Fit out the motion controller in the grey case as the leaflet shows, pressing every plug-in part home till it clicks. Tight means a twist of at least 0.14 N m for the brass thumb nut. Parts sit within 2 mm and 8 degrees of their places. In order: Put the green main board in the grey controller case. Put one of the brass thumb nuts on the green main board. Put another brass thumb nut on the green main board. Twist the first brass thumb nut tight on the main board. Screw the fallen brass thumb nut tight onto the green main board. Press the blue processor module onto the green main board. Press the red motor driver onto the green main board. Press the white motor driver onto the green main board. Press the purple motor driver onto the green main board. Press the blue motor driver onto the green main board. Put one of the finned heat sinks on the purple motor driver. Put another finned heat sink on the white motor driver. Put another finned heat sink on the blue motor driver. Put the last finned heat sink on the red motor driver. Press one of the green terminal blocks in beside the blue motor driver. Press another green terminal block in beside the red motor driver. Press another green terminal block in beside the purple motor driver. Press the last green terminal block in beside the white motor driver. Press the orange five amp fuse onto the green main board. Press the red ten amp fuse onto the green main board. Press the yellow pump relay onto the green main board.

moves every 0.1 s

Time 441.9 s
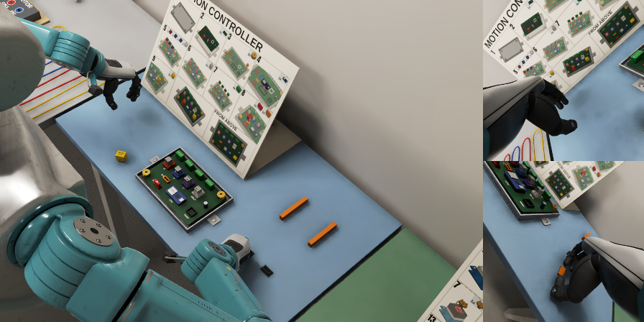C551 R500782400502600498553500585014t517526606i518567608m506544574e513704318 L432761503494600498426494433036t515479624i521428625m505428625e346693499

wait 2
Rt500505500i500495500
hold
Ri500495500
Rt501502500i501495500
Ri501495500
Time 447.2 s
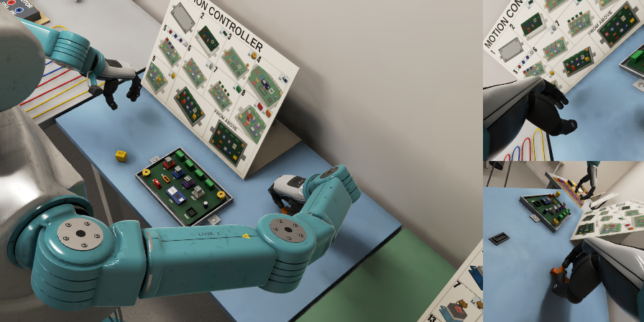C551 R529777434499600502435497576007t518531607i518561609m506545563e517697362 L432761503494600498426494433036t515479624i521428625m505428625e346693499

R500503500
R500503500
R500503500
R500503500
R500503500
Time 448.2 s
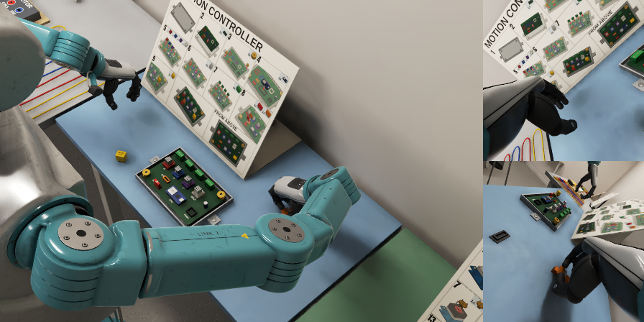C551 R529778433499600502435497576007t518531607i518561609m506545563e516698362 L432761503494600498426494433036t515479624i521428625m505428625e346693499

hold
R499500500t499503498i501495497
R499499500t500501499i501498499
R500498500t500499500i500501500
R500497500
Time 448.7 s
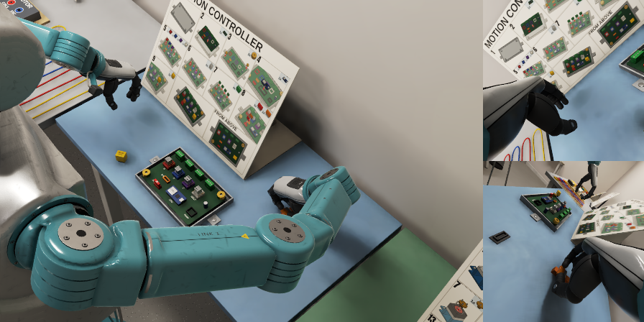C551 R529778433499600502435497576007t518531607i518561609m506545563e517698362 L432761503494600498426494433036t515479624i521428625m505428625e346693499

R500495500t500498500i499502500
R500494500t500497500i499503500
R501494500t499493500i499508499m500499505
R500495500t499489500i499512499m500498507
R500497500t498488504i498515502m500499507
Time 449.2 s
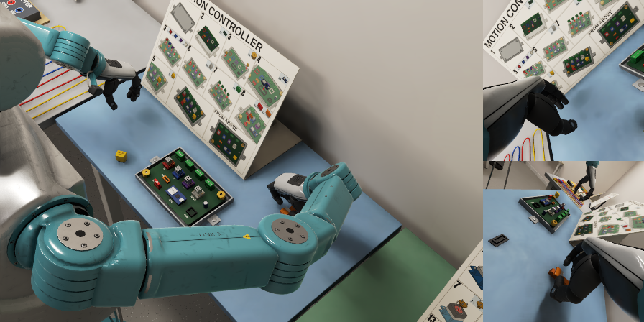C551 R529775434499600502435497576018t517523607i517570608m506543568e518696361 L432761503494600498426494433036t515479624i521428625m505428625e346693499

Rt497487507i498514507m500500506
hold
Rt500495503
Rt500498501m500500501
R500496500t500497506i500504507 Lt500502500i500498500m500498500
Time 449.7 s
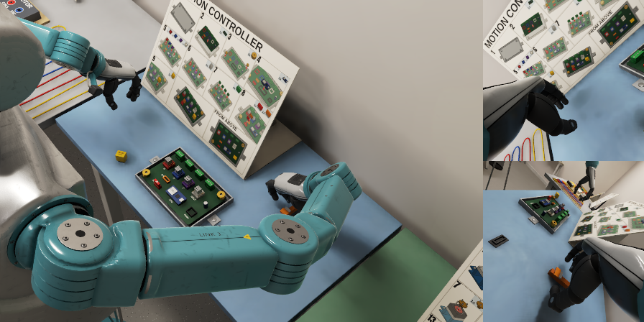C551 R529775434499600502435497576039t515510614i515584615m506543574e518696361 L432761503494600498426494433036t515479624i521427625m505428625e346693499

R500490500t500496507 L500499500
R500482500 L499499499
R500475500 L497499497
R500473500 L495500494
R501477500 L492500491
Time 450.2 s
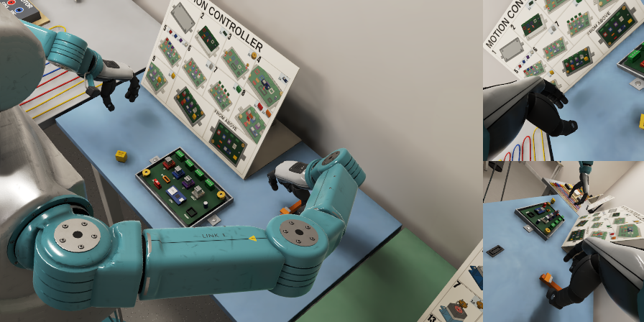C551 R529764434499600502435497576044t515506621i515588622m506543574e521691357 L430761502494600498426494433040t515481624i521426625m504426625e345693499

R500486500 L492500492
R500494500499500501500
L499500499
hold
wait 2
Rt500498501i500503501
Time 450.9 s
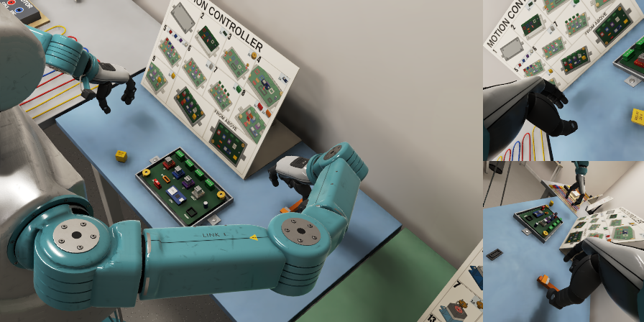C551 R529761434498600502435498576044t515506621i515588622m506543574e521689356 L429761500494600498426494433040t515481624i521426625m504426625e343692499

Rt501493503i500509503
Rt502488503i500514503
Rt502485501i500512501
Rt502490500i501507499
Rt499494499
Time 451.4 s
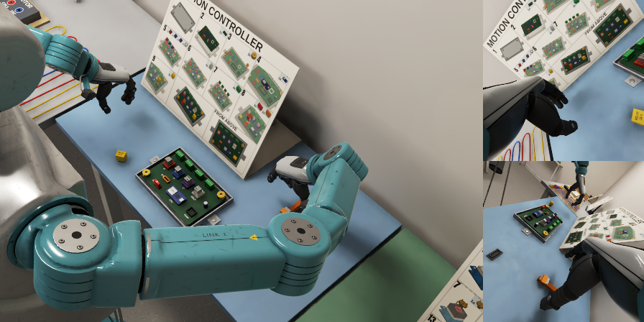C551 R529761434498600502435498576069t517490623i515604624m506543574e521689356 L429761500494600498426494433040t515481624i521426625m504426625e343692499

hold
hold
hold
R496501498502500498500t499511502i500493501e503495493
R491501496504500495500t499517502i499488501
R484502492508500490500t500516501i500490500 L500500500
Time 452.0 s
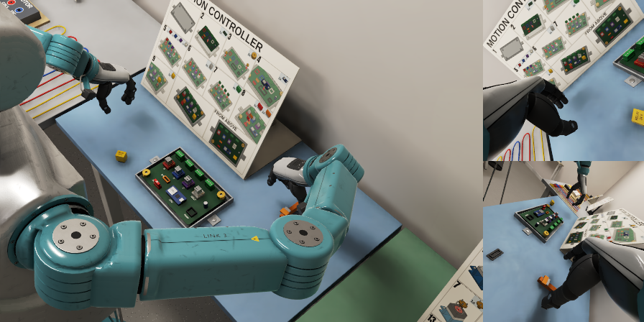C551 R527761433501600504435498576057t515497625i515595627m506543574e522687353 L429761500494600498426494433040t515481624i521426625m504426625e343692499

R477503489511500486500t500511500i500494499
R472503488513500485500t500510500i500493499
R471503489513500485500t500513500i500490500
R473504489512499487500t500512500i500489500e503483484
R477502491511499490500i500489500
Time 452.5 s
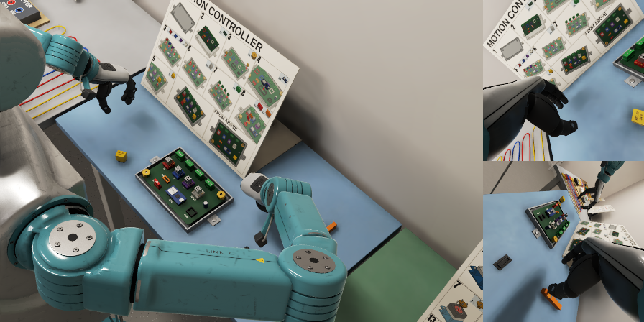C551 R517763429525594522435499576033t515515625i515582626m506543574e525681339 L429761500494600498426494433040t515481624i521426625m504426625e343692499

R479502493509498492500t500501499i500497499
R483502494507499493500t500498500i500498500
R486502494507500492500t500498500i500499500
R484503493508500490500t500503500i500494500m500500499
R479504491511500487500t500501500i500498500m500500501
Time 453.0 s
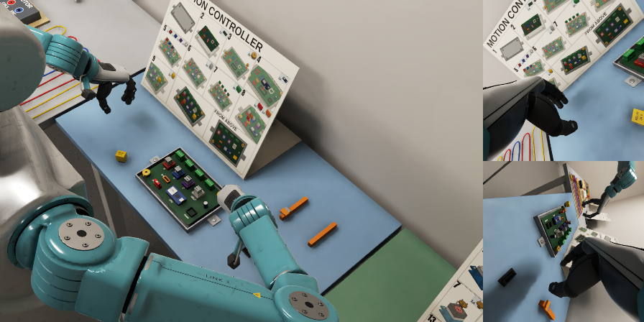C551 R506764425540584538433498575025t515518624i515574625m506543574e520693327 L429761500494600498426494433040t515481624i521426625m504426625e343692499

R479504491512500487500t500503500i500497500m500500501
R485502493509501490500t500501500i500501500
R491501496505500494500
R496501499502500497500
hold
